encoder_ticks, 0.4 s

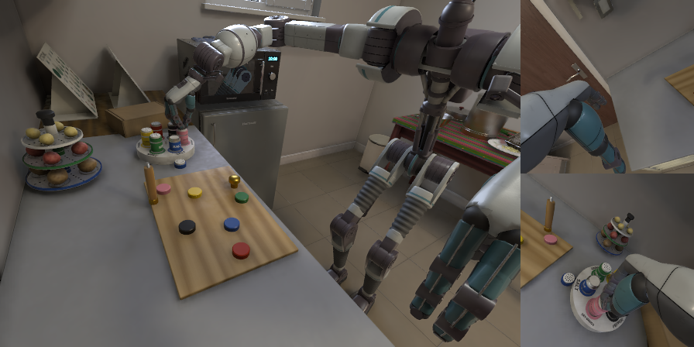R joints 113 84 -99 106 62 -50 39, 672 -559 934, -3 -4 -100, 99 -13 -2, 0, tips 19 48 154, 30 61 153, 6 64 154. L joints 82 60 -42 115 56 -86 42, 718 320 1080, 0 0 -100, -100 0 0, 119, tips 22 14 152, 30 -130 154, 6 -130 154. Torso joints 455. Base. Camera 1030 312 1311, -56 -63 -53, -78 61 10
3329,3007,921,3250,2755,1477,2495,0,19,48,154,30,61,153,6,64,154,2981,2730,1568,3358,2686,1071,2531,119,22,14,152,30,-130,154,6,-130,154,455,0,0,2048

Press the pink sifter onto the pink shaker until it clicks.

3325,3003,919,3245,2756,1469,2490,0,21,53,152,29,63,154,6,64,154,2986,2724,1566,3355,2684,1066,2530,119,22,14,152,30,-130,154,6,-130,154,454,0,0,2048
